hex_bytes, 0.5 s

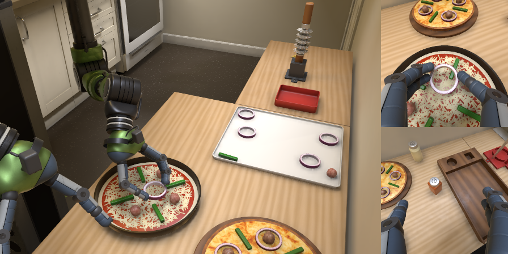R -181 412 308, 44 74 -51, -68 -10 -73, 126, tips 0 -75 146, 12 74 147, -12 74 147. L -80 573 586, 57 70 -43, -69 13 -71, 43, tips 0 31 145, 12 -26 146, -12 -32 147. Base. Camera 1439, 0 57 82, 100 0 0

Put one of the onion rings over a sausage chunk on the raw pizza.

8008038038008008000008008008008008008008008008007D39FF7D5800800800C65800800800800800800800800800800800800
